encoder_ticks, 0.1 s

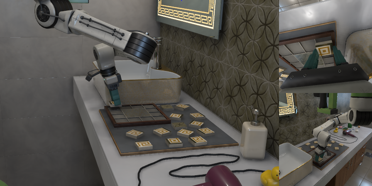R joints 39 76 -116 139 -133 86 -81, 577 114 863, 25 3 -97, -10 99 0, 49. Torso joints 449. Base. Camera 421 -1474 1349, 16 95 -27, 99 -15 3
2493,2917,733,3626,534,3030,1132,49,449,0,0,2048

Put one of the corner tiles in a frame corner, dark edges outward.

2493,2915,728,3637,529,3039,1143,39,449,0,0,2048
